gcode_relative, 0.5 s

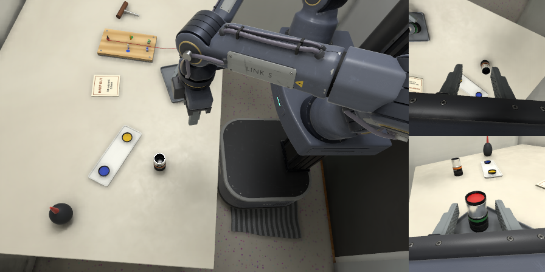R 479 -24 46, 49 84 -22, 86 -50 -1, 60. L 479 190 228, 0 1 -100, -17 99 1, 46. Camera 540 527 787, -14 -43 -89, -99 6 13

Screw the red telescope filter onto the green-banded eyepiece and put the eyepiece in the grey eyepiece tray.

T1 G91 G1 X-25.1 Y-44.2 Z60.4
